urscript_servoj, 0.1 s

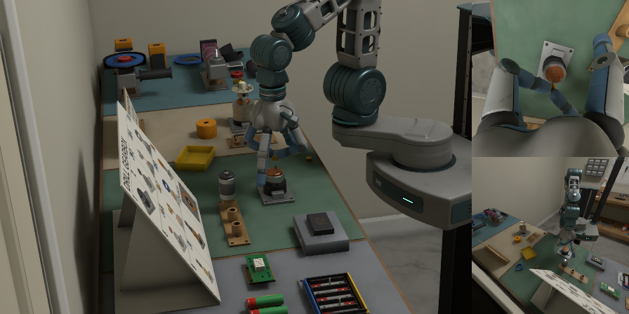R joints 52 -59 -12 135 0 57 56, 401 -104 77, 0 0 -100, 65 -76 0, 5, tips 0 -11 128, 102 0 154, 0 12 128, -112 0 148. Torso joints 591. Base. Camera 1201 1320 838, -40 -82 -41, -88 46 -6
servoj([0.9106, -1.0211, -0.2109, 2.3605, -0.0056, 0.9889, 0.9725])
rq_move(248)
set_thumb([0.000, -0.011, 0.128])
set_index([0.102, 0.000, 0.154])
set_middle([0.000, 0.012, 0.128])
set_ring([-0.112, 0.000, 0.148])
set_torso([0.591])
set_base([0.000, 0.000, 0.0000])

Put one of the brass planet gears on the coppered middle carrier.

servoj([0.9093, -1.0192, -0.1940, 2.3883, -0.0055, 0.9429, 0.9717])
rq_move(255)
set_thumb([0.000, -0.009, 0.125])
set_middle([0.000, 0.008, 0.125])
